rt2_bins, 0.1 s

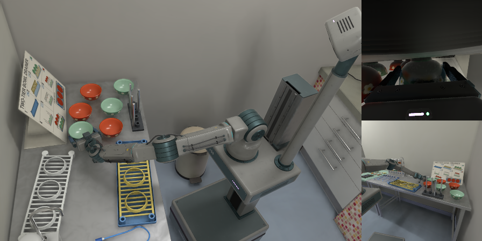R 679 -474 829, 12 -93 -34, 99 13 0, 110. Base. Camera 839 585 2047, -40 -56 -72, -87 47 11

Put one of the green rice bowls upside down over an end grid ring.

0 128 128 128 128 128 128 93 128 128 128
